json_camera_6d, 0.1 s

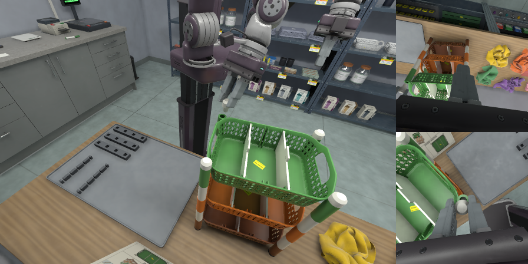R 81 -87 490, -38 84 40, -62 -55 56, 23. L 386 -221 559, -21 90 39, 89 34 -29, 0. Base. Camera 680, 5 -73 -68
{"right": {"position": [0.081, -0.087, 0.490], "rotation": [-0.684, 0.038, -0.729, -0.625, -0.547, 0.558], "gripper": 0.023}, "left": {"position": [0.386, -0.221, 0.559], "rotation": [0.396, -0.290, 0.871, 0.894, 0.338, -0.294], "gripper": 0.000}, "base": [0.000, 0.000, 0.000]}

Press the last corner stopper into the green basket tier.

{"right": {"position": [0.081, -0.087, 0.490], "rotation": [-0.684, 0.038, -0.729, -0.625, -0.547, 0.557], "gripper": 0.001}, "left": {"position": [0.386, -0.221, 0.559], "rotation": [0.396, -0.290, 0.871, 0.894, 0.337, -0.295], "gripper": 0.000}, "base": [0.000, 0.000, 0.000]}
